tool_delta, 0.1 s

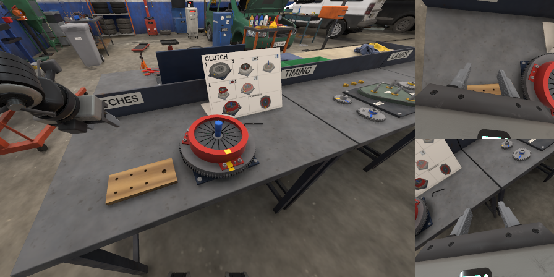R 530 211 221, 7 64 76, 100 0 -9, 60. L -295 252 319, -7 81 58, 99 0 13, 60. Base. Head 0 44. Camera 439, 0 70 72, 100 0 0

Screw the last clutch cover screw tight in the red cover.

R500500500500500500500 L501459475481514522500 B500500500 E500500
